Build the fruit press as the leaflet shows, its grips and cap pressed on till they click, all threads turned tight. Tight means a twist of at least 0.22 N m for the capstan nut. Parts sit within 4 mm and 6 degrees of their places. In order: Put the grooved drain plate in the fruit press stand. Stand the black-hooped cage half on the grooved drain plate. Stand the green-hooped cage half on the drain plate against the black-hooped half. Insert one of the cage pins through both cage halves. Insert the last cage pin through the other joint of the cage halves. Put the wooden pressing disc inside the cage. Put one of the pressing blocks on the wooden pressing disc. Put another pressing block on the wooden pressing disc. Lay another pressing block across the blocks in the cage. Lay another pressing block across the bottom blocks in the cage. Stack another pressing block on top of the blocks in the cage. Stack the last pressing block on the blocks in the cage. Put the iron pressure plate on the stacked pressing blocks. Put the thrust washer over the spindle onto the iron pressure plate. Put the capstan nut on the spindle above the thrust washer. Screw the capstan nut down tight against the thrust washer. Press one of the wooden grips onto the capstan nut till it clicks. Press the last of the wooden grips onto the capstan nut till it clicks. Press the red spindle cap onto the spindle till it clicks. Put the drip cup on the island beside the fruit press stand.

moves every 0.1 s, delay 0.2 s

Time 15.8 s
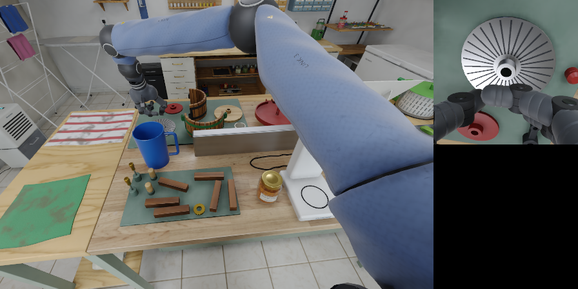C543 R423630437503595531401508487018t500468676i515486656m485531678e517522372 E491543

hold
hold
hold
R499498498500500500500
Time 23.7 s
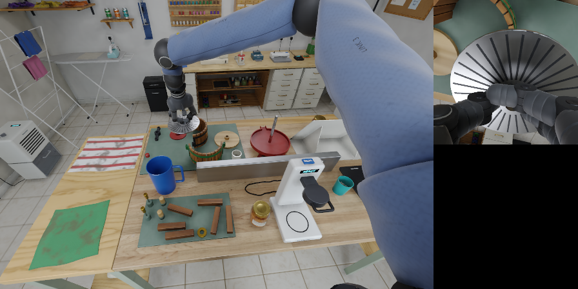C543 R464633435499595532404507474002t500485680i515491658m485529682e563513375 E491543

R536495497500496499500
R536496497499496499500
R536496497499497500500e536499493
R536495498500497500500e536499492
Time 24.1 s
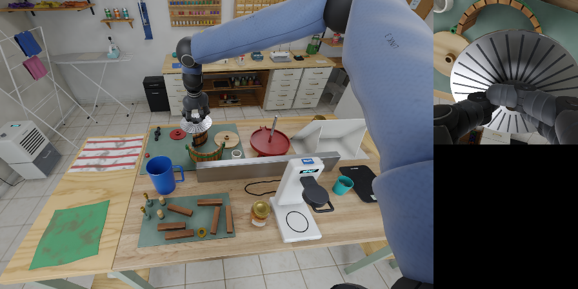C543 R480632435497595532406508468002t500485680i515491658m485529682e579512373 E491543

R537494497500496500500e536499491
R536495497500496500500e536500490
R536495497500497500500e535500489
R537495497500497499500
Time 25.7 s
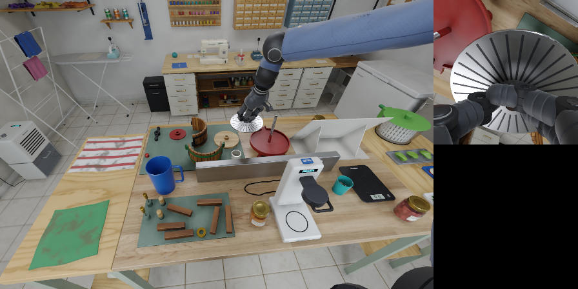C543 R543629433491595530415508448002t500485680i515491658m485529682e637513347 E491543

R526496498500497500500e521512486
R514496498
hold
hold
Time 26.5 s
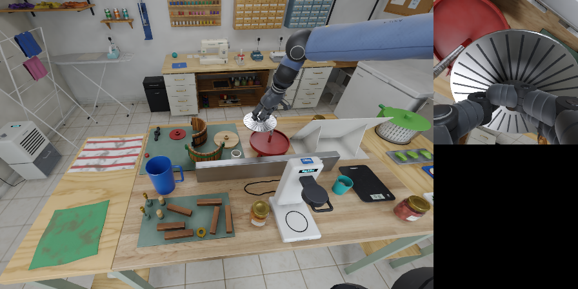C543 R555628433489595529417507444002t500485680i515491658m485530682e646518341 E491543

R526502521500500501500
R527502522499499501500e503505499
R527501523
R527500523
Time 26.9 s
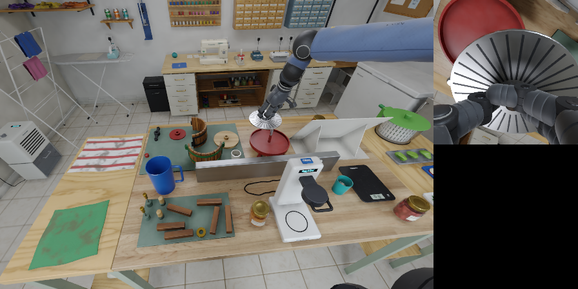C543 R566630442488595529417506444002t500485680i515491658m485530682e648521340 E491543

R527502521500500501500
R522500518
R517500513
R508498506
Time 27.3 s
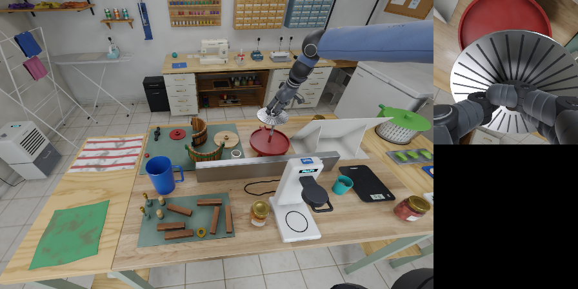C543 R578632452486595527418504443002t500485680i515491658m485530682e649523340 E491543

R502498501
R498500498
R498505498e497503504
R499509498e497504504
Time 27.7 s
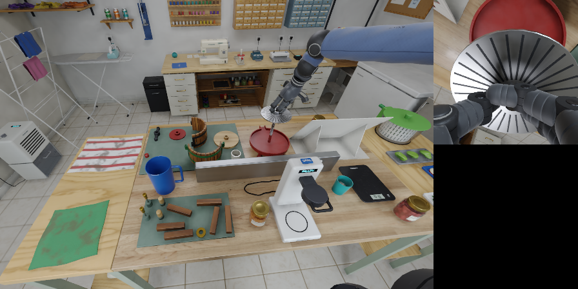C543 R581632455486595528418504443002t500485680i515491658m485530682e649524341 E491543

R499512499
R499520498
R499529499
R499536499
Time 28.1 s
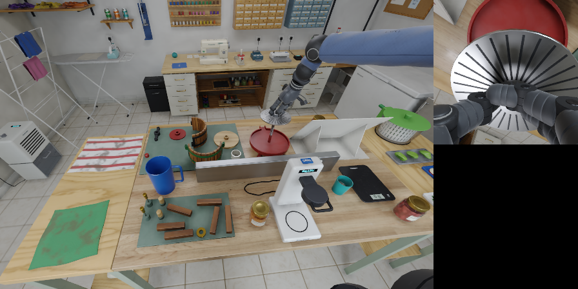C543 R581638455486595528418505443002t500485680i515491658m485530682e648526342 E491543

R498538499e495519509
R499539499e495520509
R499538498e495522509
R499538498e494521509
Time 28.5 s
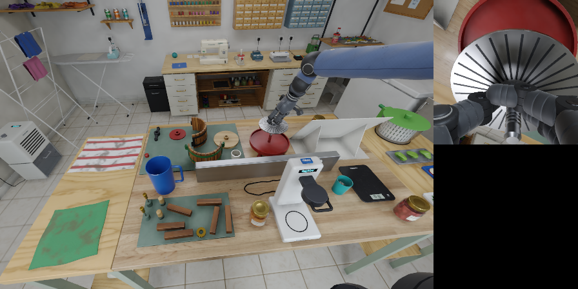C543 R581654455487595527418505443002t500486680i515491658m485530682e646533345 E491543

R498537498
R498536498
R498533498e495527507
R498526499e497529505
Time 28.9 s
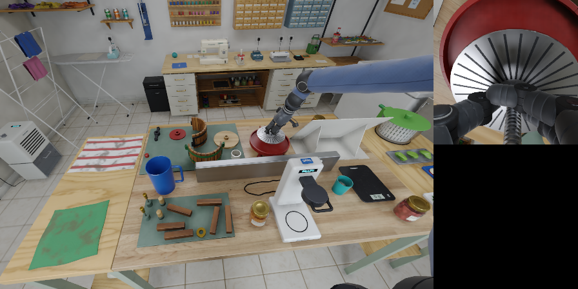C543 R581672455487595527418505443002t500486680i515491658m485530682e645542348 E491543

R499516499e500522502
R499505499
hold
hold
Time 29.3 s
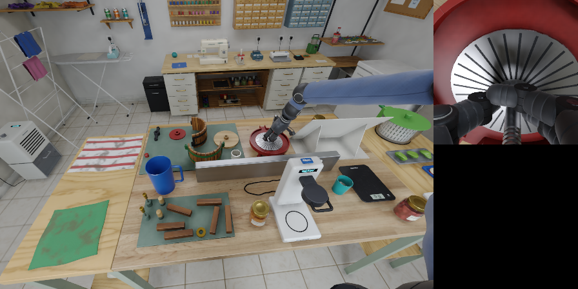C543 R581683455486595528418505443002t500486680i515491658m485530682e644550349 E491543

hold
Rt500497499m500500496
Rt500483498m500506496
Rt500487496m500509496
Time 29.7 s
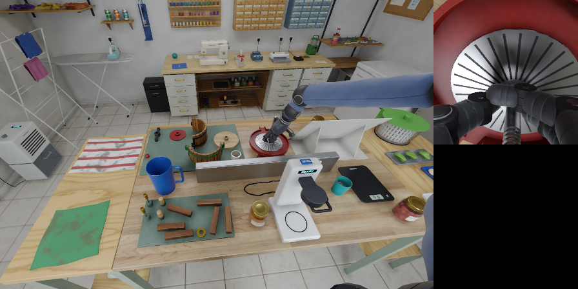C543 R581683455486595528418505443003t500485680i515491658m485530681e645550349 E491543

Rt500486496m500503496
R500500498t500480498m500497500
Rt500480501m500493501
Rt500495503
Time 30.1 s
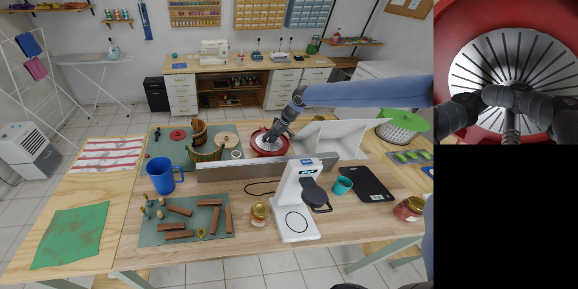C543 R581684455486595528418505443021t500467675i515487656m485534676e645550349 E491543

R499498498t500507503
Rt500513501m500496501
Rt500521499m500494500
Rt500524497m500492500
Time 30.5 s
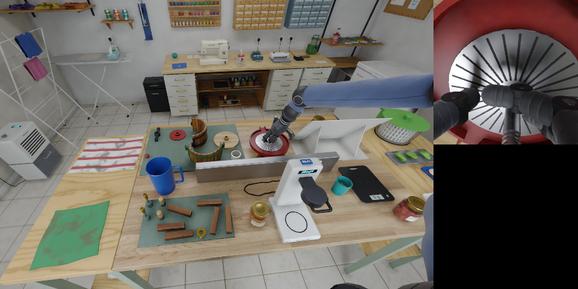C543 R581684455487595528418505443023t500463679i515487656m485531678e645550349 E491543

Rt500522496m500491499
R500498499t500509498m500493499
R500486499t500496500m500499499
R500471499t500490501i500499499m500502500
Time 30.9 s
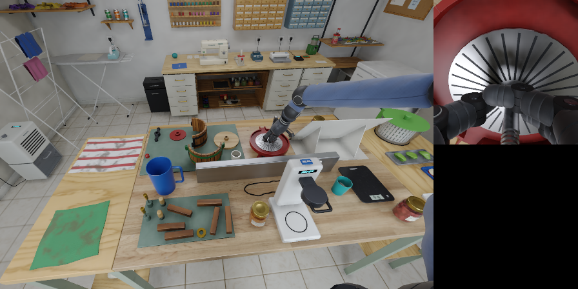C543 R581683455487595528418505443004t500482677i515488657m485528679e645550349 E491543

R499452499t500490501i500501500m500504500
R499439498t500493500i500518511m500504500e505473493
R499433498t500497499i500526516m500500499e504470493
R498431499t500500499i500529517m500496499e502472494
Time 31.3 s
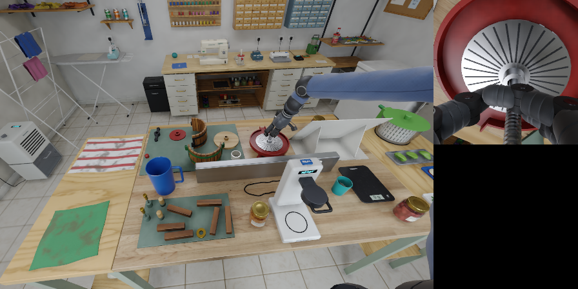C543 R581666454486595528418505443017t500471678i515491658m485531679e648542345 E491543

R499432499t500501499i500522511e501473494
R496436500499498500500i500514507e498474496
R484450502498491499500i500508503
R468470503497481497500i500505502
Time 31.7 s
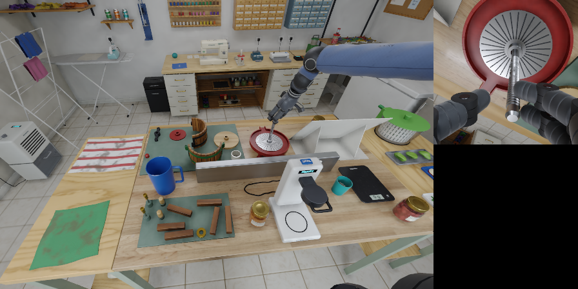C543 R581638455485595528418505443031t500471677i515521676m485527678e650530341 E491543

R451495506496471496500
R441512508495465496500
R436521508496463495500e439496542
R436521507497462495500
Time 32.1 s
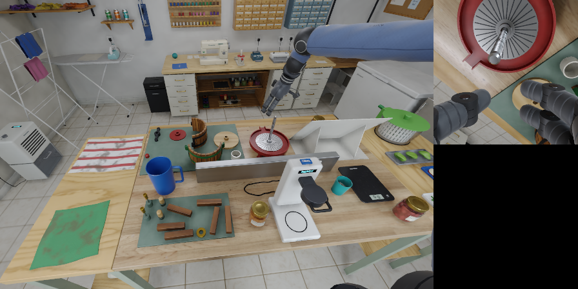C543 R563634457481597517446504416032t500472677i515526678m485527678e635525353 E491543

R438518506498463494500
R438518505499463494500e433521536
R436519505500463494500e432531534
R440521506500464494500e432534529
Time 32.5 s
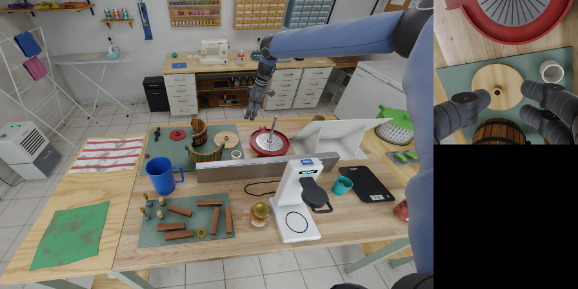C543 R536643460483599503500503400033t500472677i515526678m485527678e607525368 E491543

R439520506501464494500e425526525
R438520505502464494500e420519520
R437519505503463495500e420513514
R436519505503462495500e418514509
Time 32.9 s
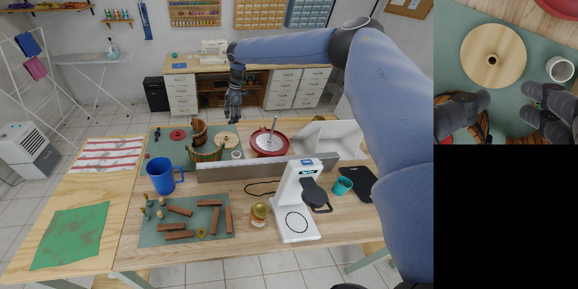C543 R511653463491600496550501413033t500472677i515526678m485527678e578535378 E491543

R441519505504465495500e423513504
R447519504504469496500
R464519503504478498500
R481520501503488499500
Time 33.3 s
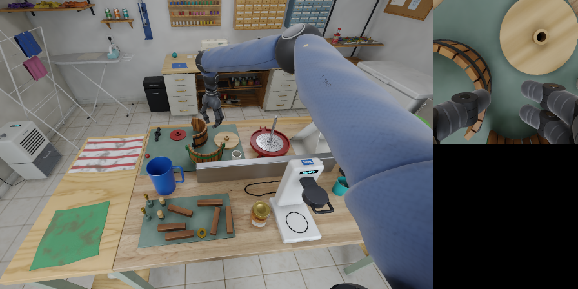C543 R487662466499600498586500450033t500472677i515526678m485527678e547539380 E491543

R496514500502496500500
hold
hold
R498498498500500500500
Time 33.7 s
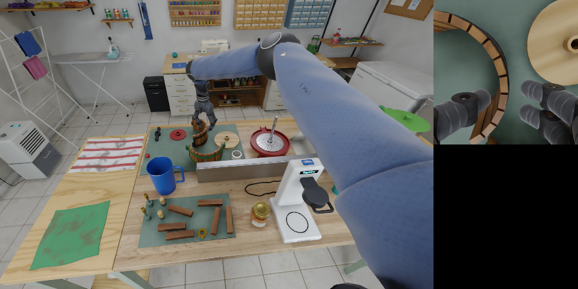C543 R482668466500600500591500460033t500472677i515526678m485527678e542542380 E491543

hold
hold
hold
hold
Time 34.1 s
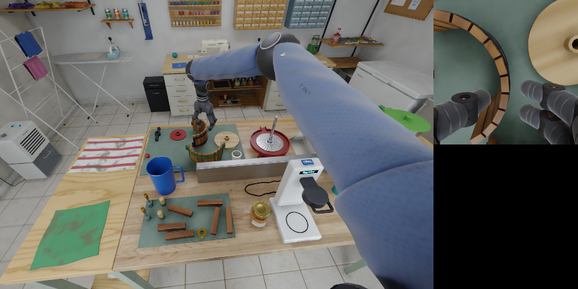C543 R482668466500600500592500460033t500472677i515526678m485527678e541543380 E491543

R501498498
R502499498
hold
R500499498
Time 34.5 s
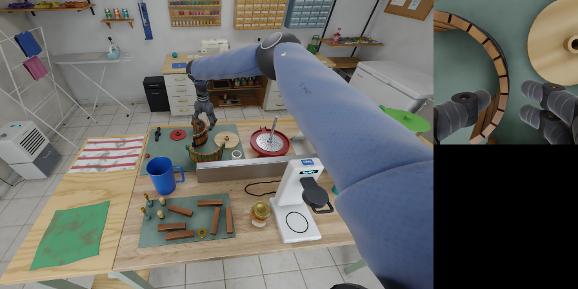C543 R482668466500600500592500460033t500472677i515526678m485527678e542542380 E491543

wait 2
R497508498500499500500
R495517498e487524500
R495520498e489531501
R497515499
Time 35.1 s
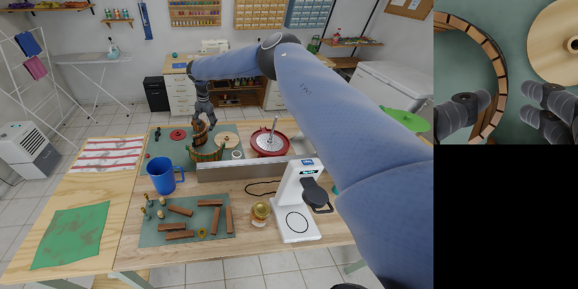C543 R482671466500600500592500461033t500472677i515526678m485527678e540546380 E491543

R499508498
hold
hold
R500498498
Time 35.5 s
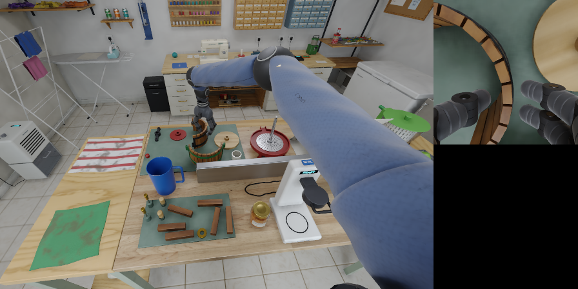C543 R481677466500600500592500460033t500472677i515526678m485527678e540551380 E491543

Rt500504500i500496500m500496500
Rt500505500i500495500m500495500
R499499498t500505500i500495500m500495500
Rt500505500i500495500m500495500
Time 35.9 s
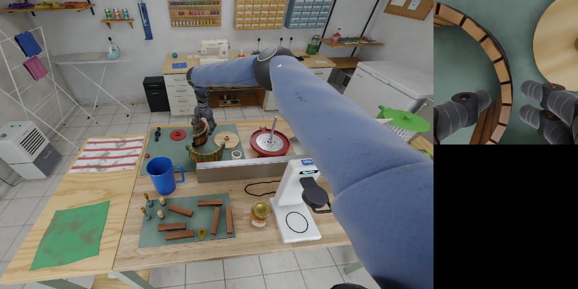C543 R481677466500600500592500460029t500473677i515524678m485525678e540551380 E491543

Rt500505500i500495500m500495500
Rt500505500i500495500m500495500
Rt500505500i500495500m500495500
Rt500505500i500495500m500495500
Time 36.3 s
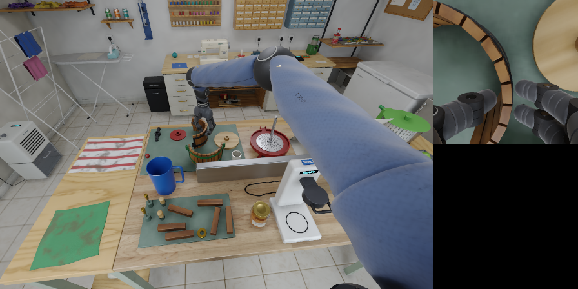C543 R481677466500600500592500460015t500481676i515518678m485519678e540551380 E491543

Rt500505500i500500499m500495500
Rt500502500i500501500m500495500
Rt500499500m500498500
Rt500513494i500488496m500490495
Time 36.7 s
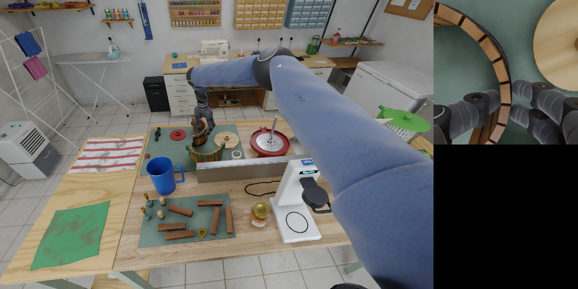C543 R481677466500600500592500460008t500484677i515517678m485514679e540551380 E491543

Rt500527486i500477491m500480490
Rt500536478i500471486m500472485
Rm500473486
Rt500534479
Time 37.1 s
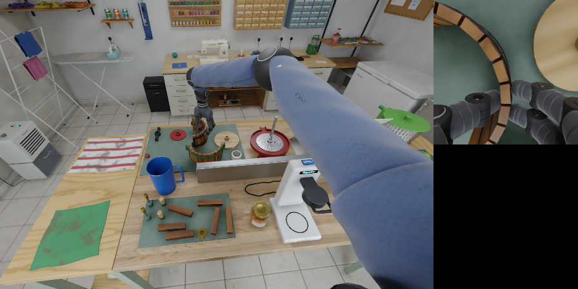C543 R481677466500600500592500460004t500487676i515514677m485512677e540551380 E491543

hold
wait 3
R499498498
hold
hold
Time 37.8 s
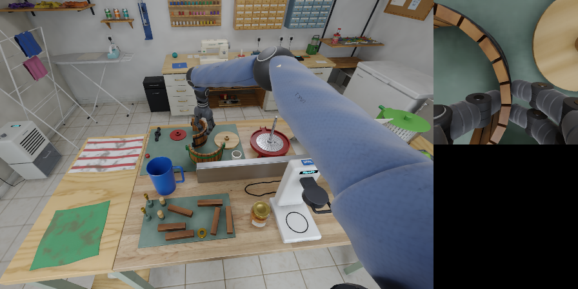C543 R481677466500600500592500461004t500487676i515514677m485512677e540551380 E491543

R499497499
hold
R499496498
R499488498
R500475498
R500460498
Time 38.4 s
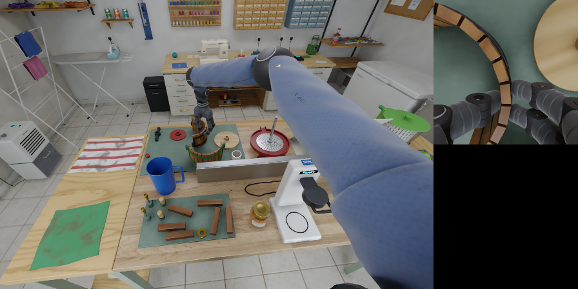C543 R481676466500600500592500461004t500487676i515514677m485512677e540550380 E491543

R501449498
R505442496500503500500
R513440493500507500500
R526445488500513500500
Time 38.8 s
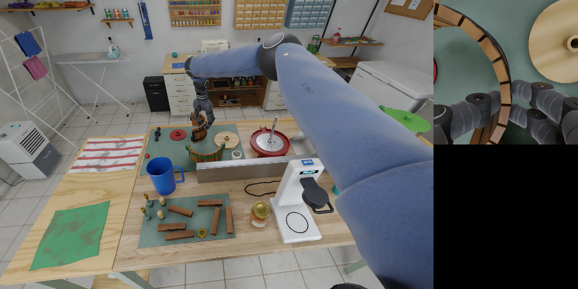C543 R481659466500600500592500460004t500487676i515514677m485512677e545537379 E491543

R539452484500520500500
R549462481500525500500e553478494
R554468478500528501500e557474490
R554473477500528501500e556479488
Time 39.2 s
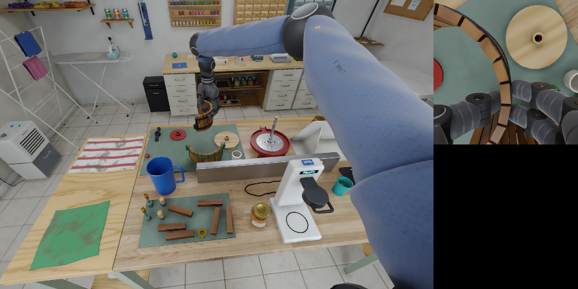C543 R494638461500600500581500441004t500487676i515514677m485512677e566524377 E491543

R555473476500529500500e553478485
R555474476499530500500e551481483
R555474477499530500500e550484481
R555475477500529500500e547481478
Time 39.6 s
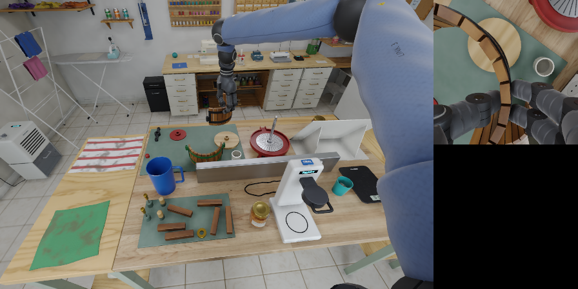C543 R517627452500600501550501413004t500487676i515514677m485512677e590512370 E491543

R556474477500529500500e547483476
R555474477500528500500e546489476
R554476477500528500500e541485474
R550481479499527500500e536487475
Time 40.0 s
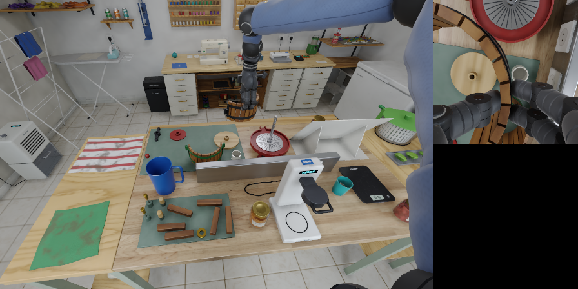C543 R540616443500600501509501400004t500487676i515514677m485512677e612505359 E491543

R546488480499525500500e534497479
R540503483500521499500e532511485
R532518486500517499500e526517490
R521529490500512499500e517520497
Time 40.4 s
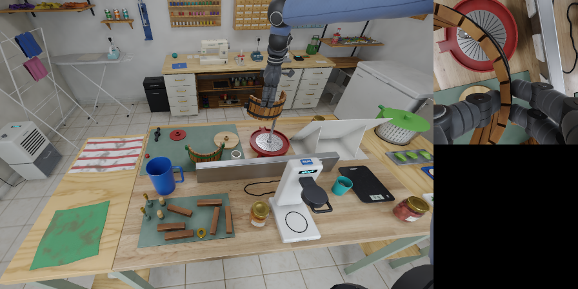C543 R561611435499600500472500404004t500487676i515514677m485512677e628503349 E491543

R511533495500506499500e508520503
R504535496e503521507
R499533497e502521507
R498532497e502525508
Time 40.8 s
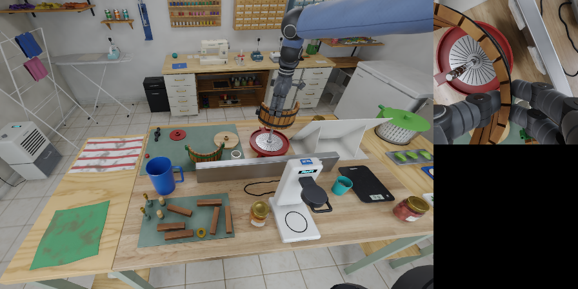C543 R569624432500600500458500409004t500487676i515514677m485512677e633510349 E491543

R499532498e502524507
R500532499501501500500e500521507
R499532499
R499532498
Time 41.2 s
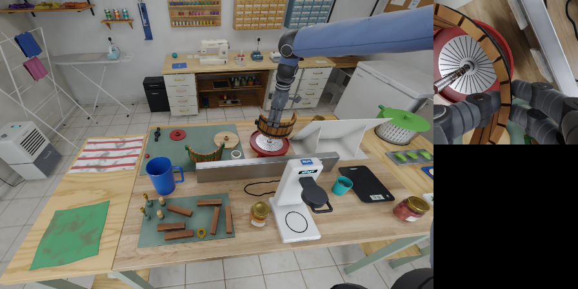C543 R569639432500600500458500409004t500487676i515514677m485512677e634519352 E491543

R498532498
R499527498
R499521499
R499510498
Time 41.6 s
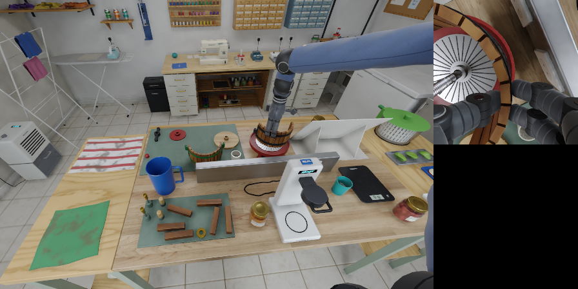C543 R569654431500600500457500410004t500487676i515514677m485512677e633527354 E491543

R499502498
hold
hold
R497503502500499497500e487501509
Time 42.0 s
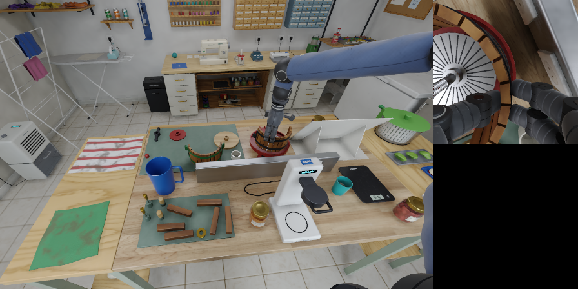C543 R569659431500600500457500410004t500487676i515514677m485512677e633529355 E491543

R496509505499499495500e480503514
R496512504e484508512
R498512502e492510507
R500509501e494507505
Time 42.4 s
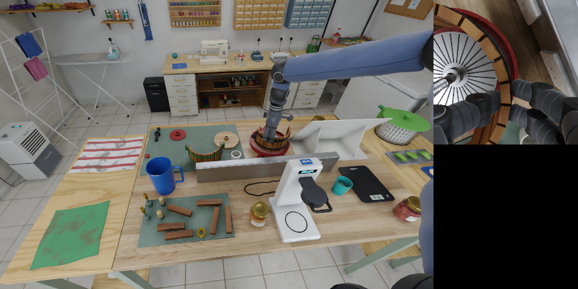C543 R568662433504600499458501409004t500487676i515514677m485512677e628530358 E491543

R500503501
R499500500
Rt500533481i500472486
hold
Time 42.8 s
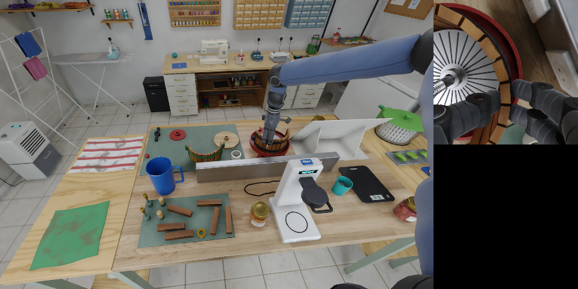C543 R569666434504600499458501409004t500487675i515514677m485512677e627531359 E491543

hold
Rt500518492i500485494m500486494
Rt500500499i500499500m500499500
Rt500499500i500501500m500501500
Rt500498500i500503500m500503500
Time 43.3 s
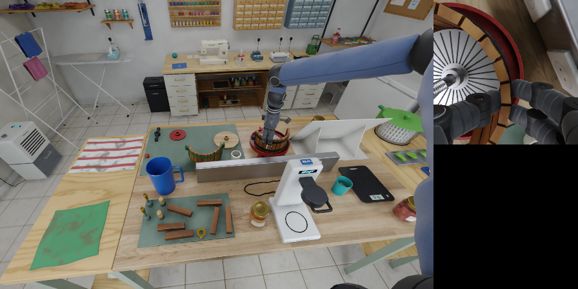C543 R569666435504600499458501409005t500486676i515514678m485512677e627531359 E491543

Rt500498500i500504500m500504500
Rt500493500i500508500m500509500
Rt500488500i500510500m500512500
Rt500491500
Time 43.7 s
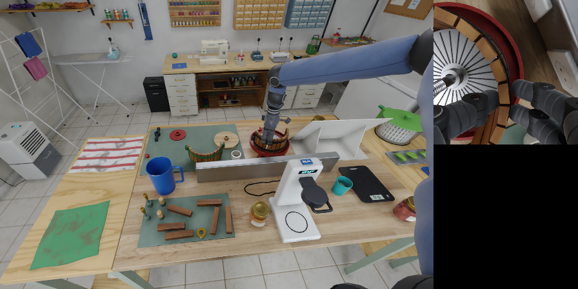C543 R569667434504600499458501409012t500482676i515517678m485516677e627531359 E491543

hold
hold
hold
hold
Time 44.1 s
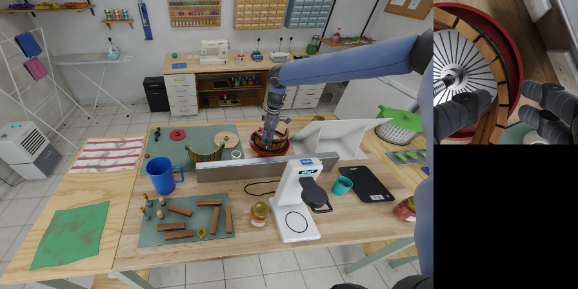C543 R569666434504600499458501409032t500472676i515526678m485527677e627531359 E491543

R499486499
R497473498500499500500
R484468496500492500500
R469473493500484500500
R452484491500475500500e474487512
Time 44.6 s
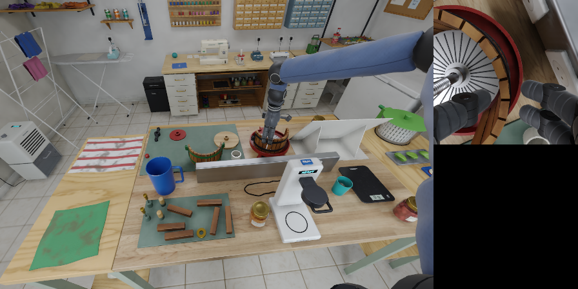C543 R568660434504600499459501409032t500472676i515526678m485527677e627527358 E491543

R442496489499469501500e467490516
R436501488499466501500e462494518
R436501489500465501500e462496517
R436501488500465501500
